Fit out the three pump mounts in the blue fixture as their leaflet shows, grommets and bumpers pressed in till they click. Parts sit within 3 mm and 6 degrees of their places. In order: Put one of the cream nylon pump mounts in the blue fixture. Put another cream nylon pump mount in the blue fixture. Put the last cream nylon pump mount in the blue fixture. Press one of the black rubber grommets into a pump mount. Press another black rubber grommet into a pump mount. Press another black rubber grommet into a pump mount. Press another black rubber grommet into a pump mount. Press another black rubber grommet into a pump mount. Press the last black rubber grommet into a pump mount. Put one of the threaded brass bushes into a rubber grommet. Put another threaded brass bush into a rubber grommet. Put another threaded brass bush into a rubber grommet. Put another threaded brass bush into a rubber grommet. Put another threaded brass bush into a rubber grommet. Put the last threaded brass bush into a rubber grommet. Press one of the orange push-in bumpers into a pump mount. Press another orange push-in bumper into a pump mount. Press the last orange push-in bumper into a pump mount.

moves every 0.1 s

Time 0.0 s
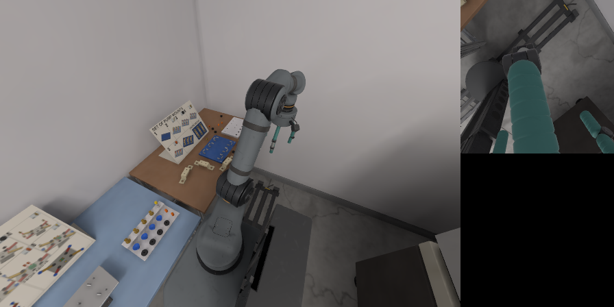C547 R555637391500600500545501589128e521553344 E437547

R500500500500500500460
R495501501500500500460
R488502504500500500460
R476505508500499500460
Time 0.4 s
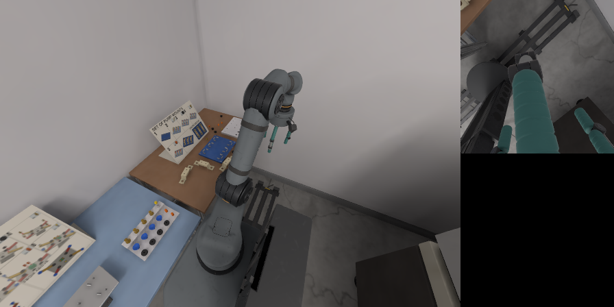C547 R551638392500600500545501589110e520553344 E437547

R463507511500499500460
R453509514500499500467
R450509515500499500500
R450510515500499500500
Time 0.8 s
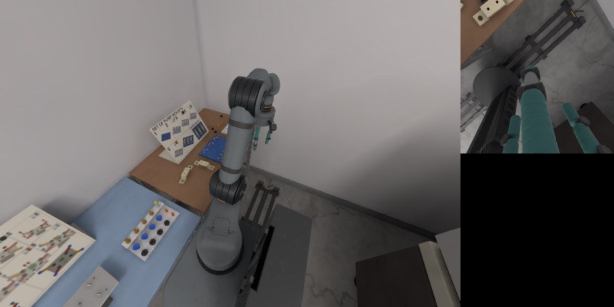C547 R532642398500600499543501590074e510552346 E437547

R450510515500499500500
R450510515500498500500
R449510515
R449509516
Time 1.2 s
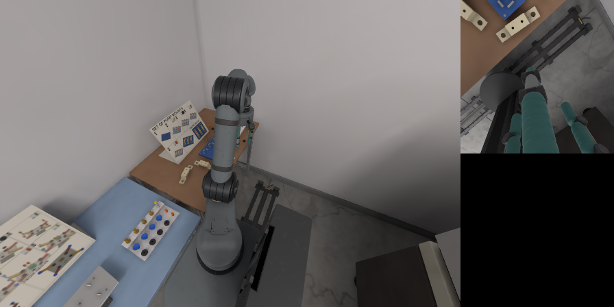C547 R510646404500600499542501591072e498553350 E437547

R450509515501499501500
R450510515501498501500
R450510515
R449510515500499500500
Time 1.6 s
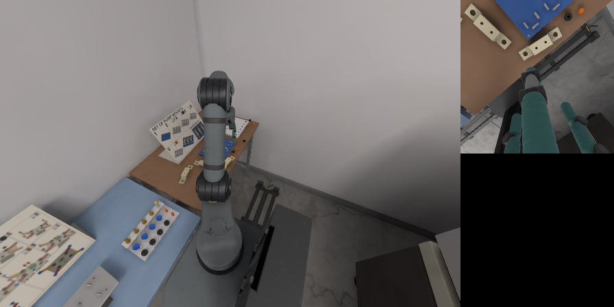C547 R488650411500600499540501591072e487555355 E437547

R449509516500498500500
R450509516
R450510515501499500500
R451510515501499500500
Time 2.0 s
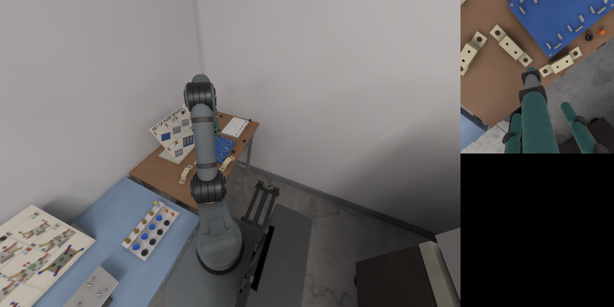C547 R467655418501600499539501592072e475561362 E437547

R452509514501498501500
R461507512
R474505508
R487502505
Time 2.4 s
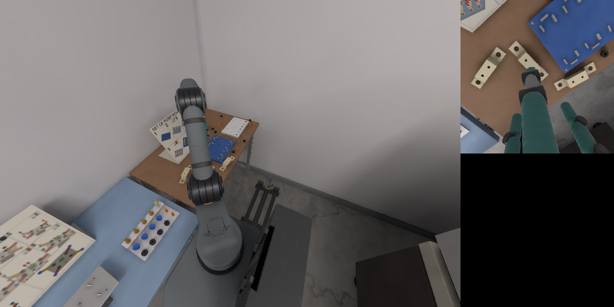C547 R453657422501600499537501593072e466567367 E437547

R495501502
hold
hold
hold
hold
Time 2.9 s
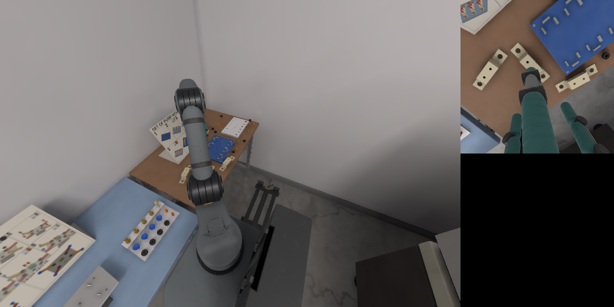C547 R451658422500600500537500593072e465568367 E437547

R500499499
B500499500
hold
R500501500 B500498500
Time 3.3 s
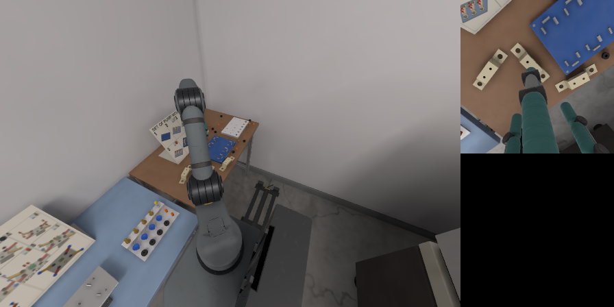C547 R451657422500600500537500593072e465567367 E437547

R499501499
R499500498 B500498500
R499499497 B500498500
R498500497 B500497500
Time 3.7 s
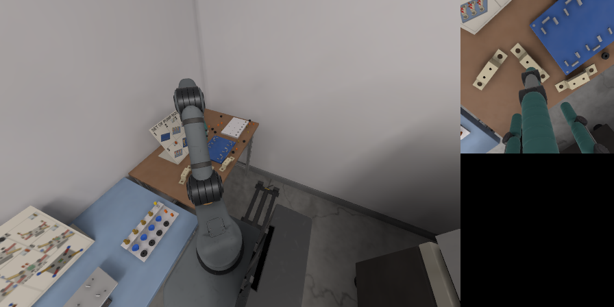C547 R451657421500600500537500593072e464567366 E437547

R499501497 B500496500
R498500497 B500496500
R498500497 B500496500
R498500496 B500496500
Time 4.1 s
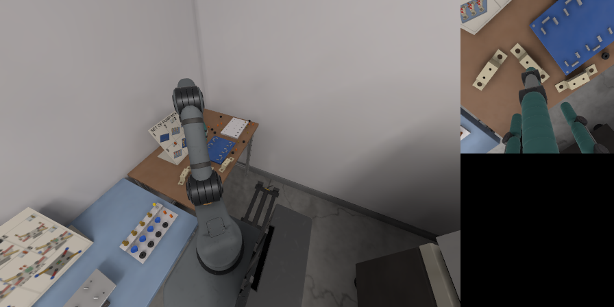C547 R450658420500600500537500593072e464566365 E437547

R498500495 B500495500
R498500496 B500495500
R498500496 B500495500
R498500495 B500495500
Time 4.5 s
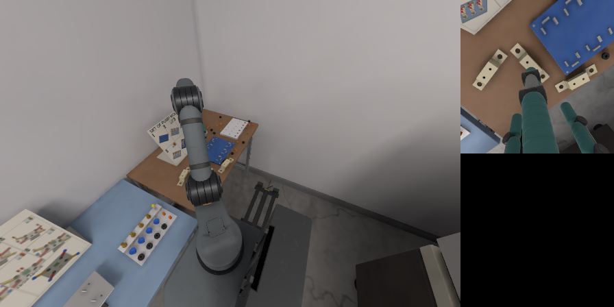C547 R449658418500600500537500593072e463565364 E437547

R497500494 B500494500
R497500494 B500493500
R497500494 B500493500
R498500494 B500493500
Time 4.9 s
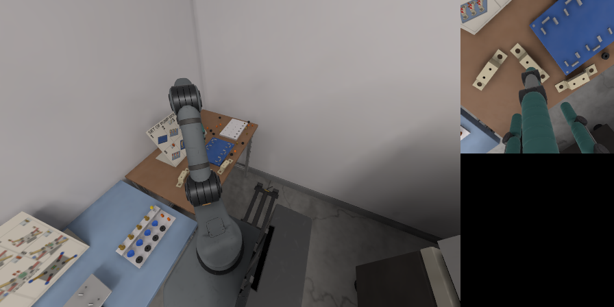C547 R448658415500600500537500593072e463563361 E437547

R497500493 B500493500
R496499493 B500492500
R496500493 B500492500
R496500493 B500492500
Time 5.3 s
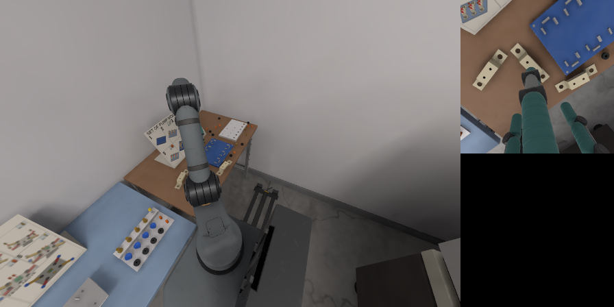C547 R446658412500600500537500593072e462562359 E437547

R497501493 B500491500
R496500492 B500491500
R496500492 B500491500
R496500492 B500490500
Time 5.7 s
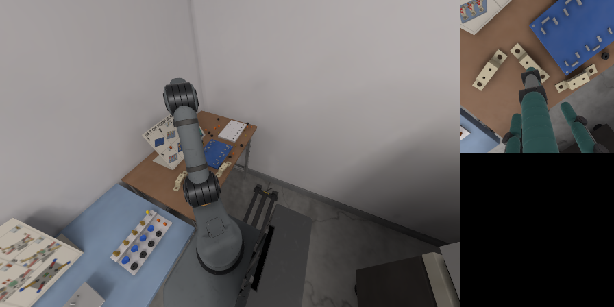C547 R445658409500600500537500593072e461560357 E437547

R496500491 B500490500
R496500491 B500490500
R495500491 B500490500
R495500490 B500489501
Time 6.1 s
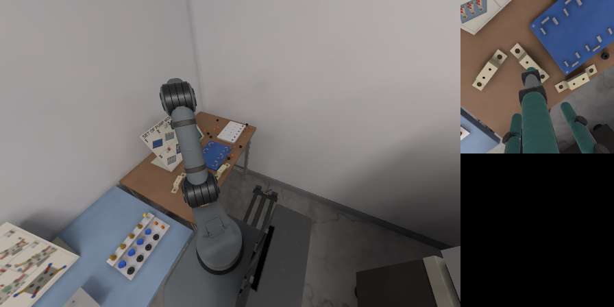C547 R443658405500600500537500593072e460559354 E437547

R495500490 B500489501
R495500490 B500488500
R495500490 B500488500
R495500489 B501488500
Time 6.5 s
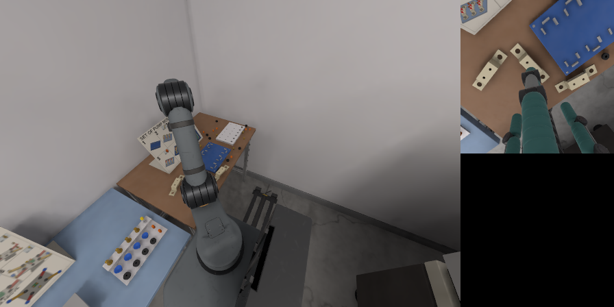C547 R441658400500600500537500593072e459557351 E437547

R495500489 B501488500
R494500489 B499487500
R494500489 B499487500
R496499489 B501487500
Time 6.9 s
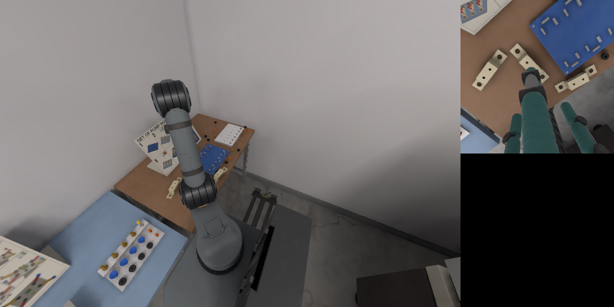C547 R438657396500600500537500593072e457555348 E437547

R494500489 B501487500
R492501488 B500487500
R494500487 B500486500
R495499487 B500486500
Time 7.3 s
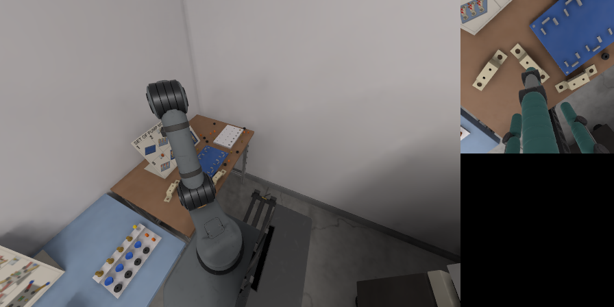C547 R436657391500600500537500593072e456554344 E437547

R494500488 B500486500
R493501488 B500486500
R493500487 B500485500
R494500487 B500485500
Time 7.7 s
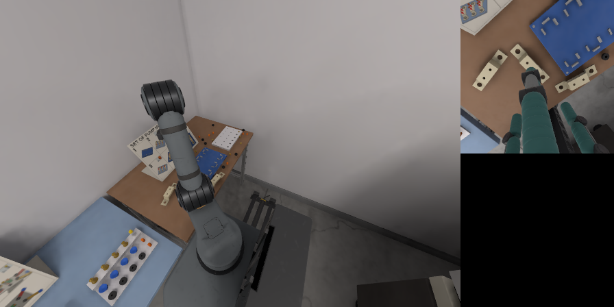C547 R433657385500600500537500593072e455552340 E437547

R494500487 B500485500
R493500486 B500485500
R493500486 B500484500
R493500486 B500484500
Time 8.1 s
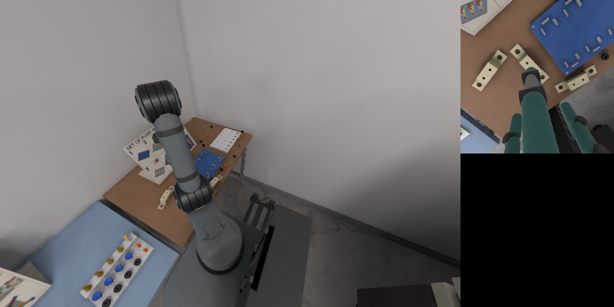C547 R431658380500600500537500593072e454551337 E437547

R493500486 B500484500
R493500486 B500484500
R493500485 B500484501
R493500486 B500484501
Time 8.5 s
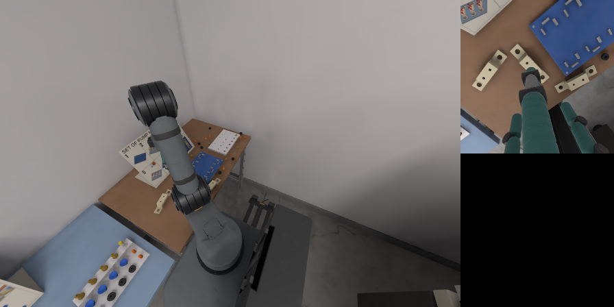C547 R427657374500600500537500593072e453550332 E437547

R493500486 B500484500
R492500486 B500483500
R492500485 B500483500
R493500485 B500483500
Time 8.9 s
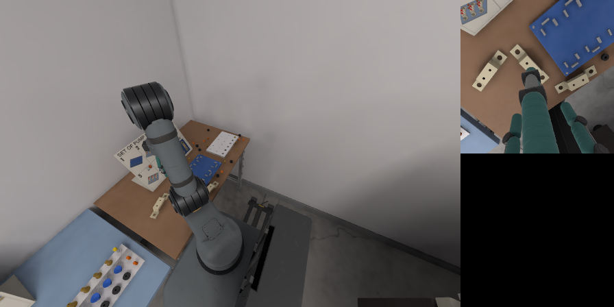C547 R424657367500600500537500593072e451549327 E437547

R493500485 B500483500
R493500485 B500483500
R492500485 B500483500
R492500484 B500483500
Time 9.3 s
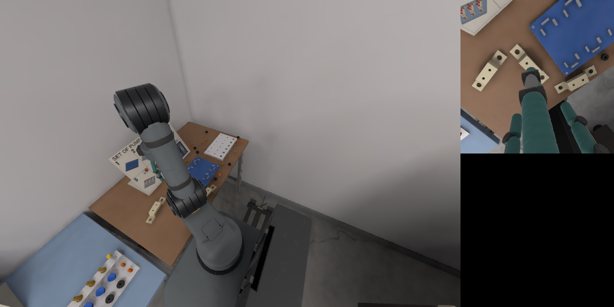C547 R421657360500600500537500593072e450548323 E437547

R492500484 B500482500
R493500485 B500482500
R493500485 B500482500
R493500485 B500482500
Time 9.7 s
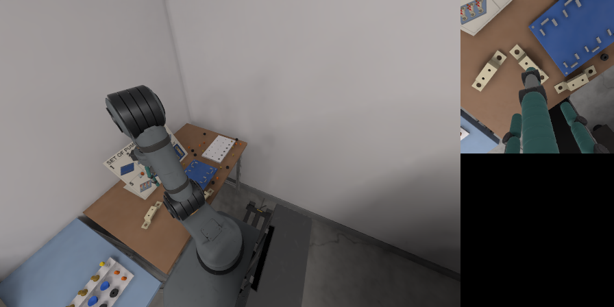C547 R417657354500600500537500593072e449547319 E437547

R492500484 B500482500
R492500484 B500482500
R492500484 B500482500
R492500484 B500482501
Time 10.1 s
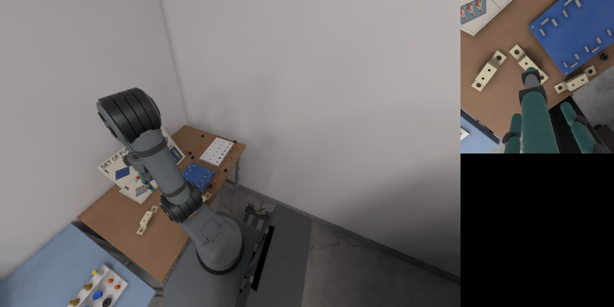C547 R414657347500600500537500593072e448547315 E437547

R492500484 B500482501
R492500484 B500482500
R492500484 B500482500
R492500484 B500482500
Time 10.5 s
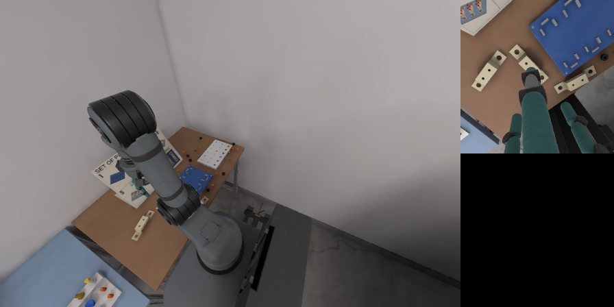C547 R411657340500600500537500593072e446547311 E437547

R493500484 B500482500
R493500484 B500482500
R492500484 B500482500
R492500484 B500482500
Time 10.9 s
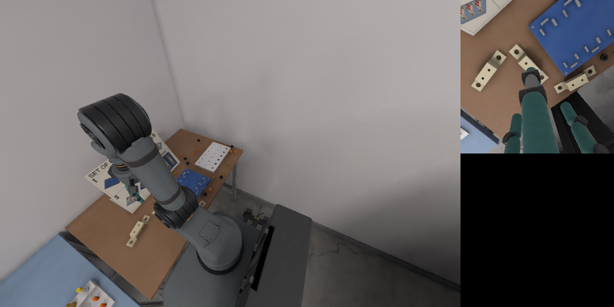C547 R407657333500600500537500593072e445546307 E437547

R492500484 B500482500
R492500484 B500482500
R492500484 B500482500
R492500484 B500482500
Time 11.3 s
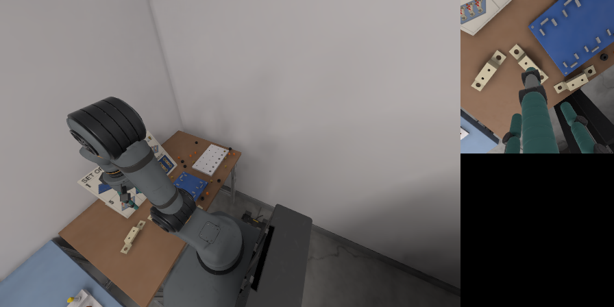C547 R404657326500600500537500593072e443546303 E437547

R492500485 B500482500
R492500485 B500482500
R492500484 B500482500
R492500484 B500482500
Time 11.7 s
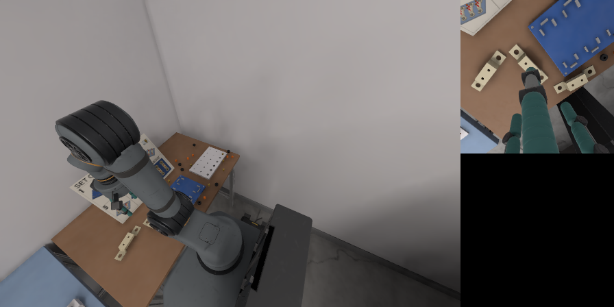C547 R400657319500600500537500593072e442546300 E437547

R492500484 B500482500
R492500484 B500482501
R493500485 B500482501
R493500485 B500482500
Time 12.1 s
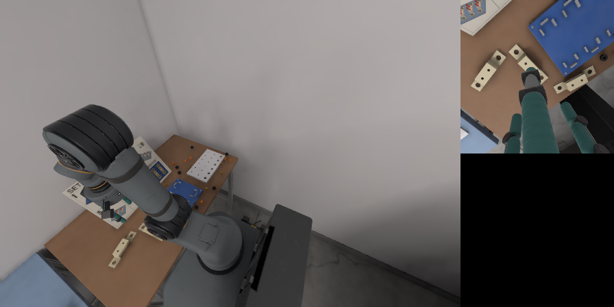C547 R398657314500600500537500593072e440546297 E437547

R493500484 B500483500
R493500485 B500483500
R492500485 B500483500
R492500485 B500483500
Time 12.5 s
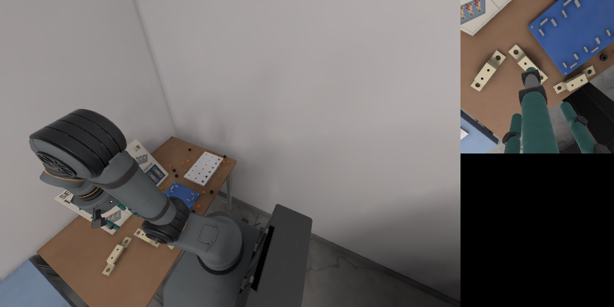C547 R394657306500600500537500593072e438547293 E437547

R493500485 B500483500
R493500485 B500483500
R493500485 B500483500
R493500486 B500483500
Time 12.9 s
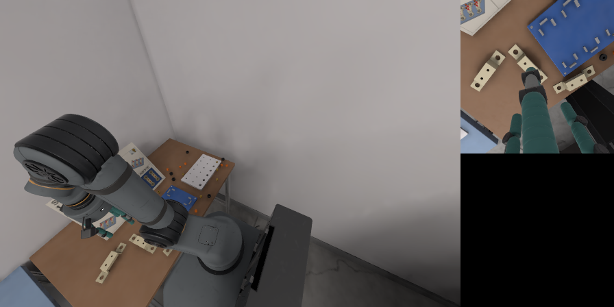C547 R391657301501600500537500593072e436547291 E437547

R492500486 B500484500
R492500486 B500484500
R493500485 B500484500
R494500485 B500484500
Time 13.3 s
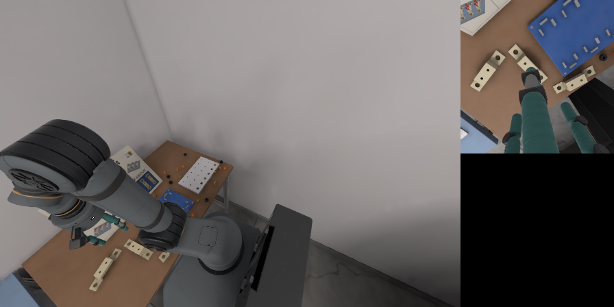C547 R388657294501600500537499593072e434547287 E437547

R494500487 B500484500
R493500487 B500484500
R493500487 B500485500
R493500486 B500485500
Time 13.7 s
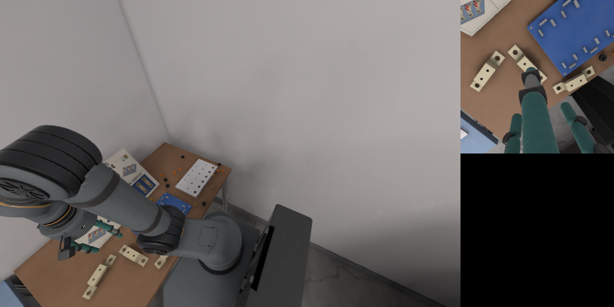C547 R385657289500600500537500593072e432548285 E437547

R493500486 B500485501
R494500487 B500485501
R494500488 B500486500
R494500488 B500486500
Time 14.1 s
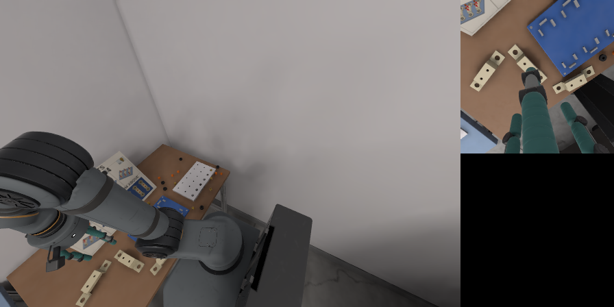C547 R382657283500600500537500593072e429548281 E437547

R494500487 B500486500
R494500487 B500486500
R494500488 B500486500
R494500488 B500486500
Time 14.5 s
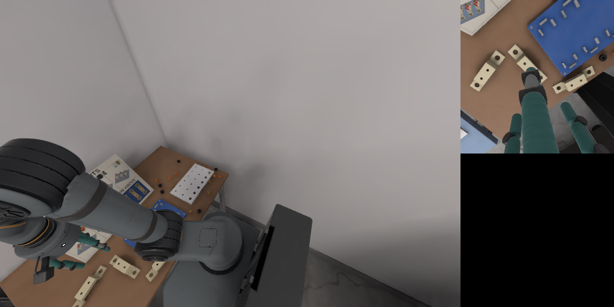C547 R380657277500600500537499593072e427549278 E437547

R495500489 B500487500
R494500489 B500488500
R494500488 B500488500
R495500488 B500487500
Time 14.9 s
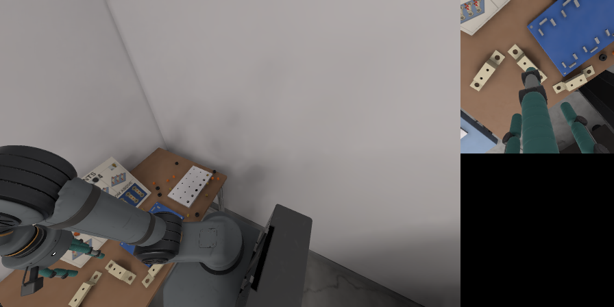C547 R377657272501600500537499593072e425550276 E437547

R495500490 B500487500
R495500491 B500488500
R495500490 B500489500
R495500489 B500489500
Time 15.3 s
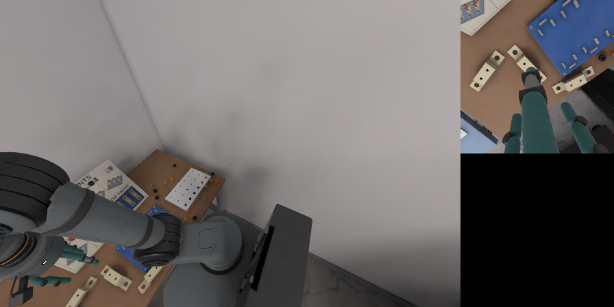C547 R375657268500600500537500593072e423550273 E437547

R495500490 B500489500
R495500491 B500489500
R496500492 B500490500
R496500491 B500490500
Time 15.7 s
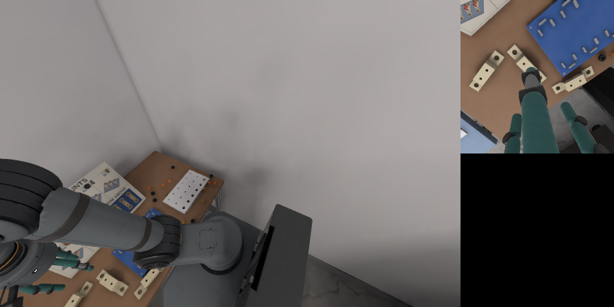C547 R373658264500600500537499593072e422551271 E437547

R496500491 B500490500
R496500491 B500491500
R496500493 B500491500
R496500492 B500491500
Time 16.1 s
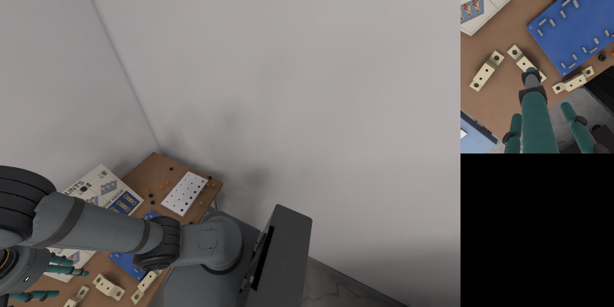C547 R371657261500600500537499593072e420552269 E437547

R496500492 B500491500
R497500493 B500492500
R496500493 B500492500
R497500493 B500493501
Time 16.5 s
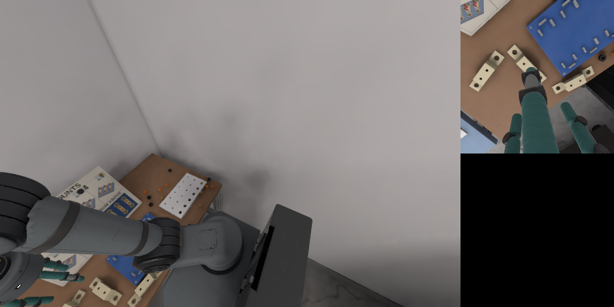C547 R370657258500600500537499593072e419553268 E437547

R497500494 B500493501
R497500494 B500493500
R497500494 B500493500
R497500495 B500494500
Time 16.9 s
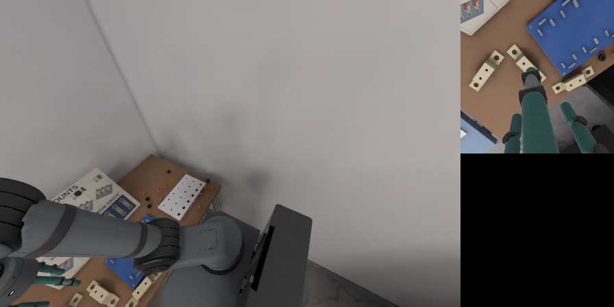C547 R369657255500600500537499593072e418553266 E437547

R497500495 B500494500
R498500495 B500495500
R498500496 B500495500
R498500496 B500495500
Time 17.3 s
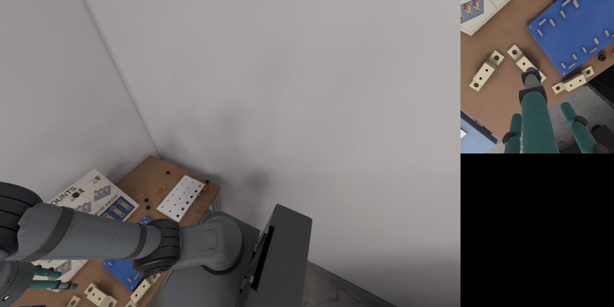C547 R367657253500600500537499593072e417554265 E437547

R498500496 B500495500
R498500496 B500496500
R499500496 B500497500
R499500497 B500497500
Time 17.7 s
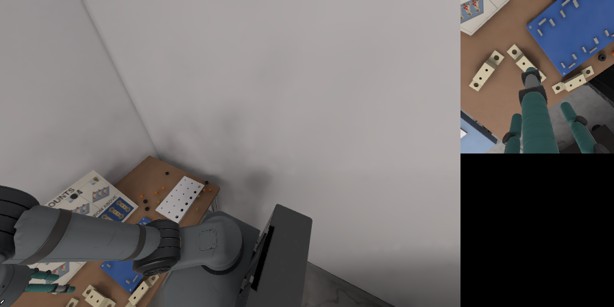C547 R367657251500600500537500593072e416554264 E437547

R499500497 B500497500
R499500498 B500497500
R499500498 B500498500
B500498500
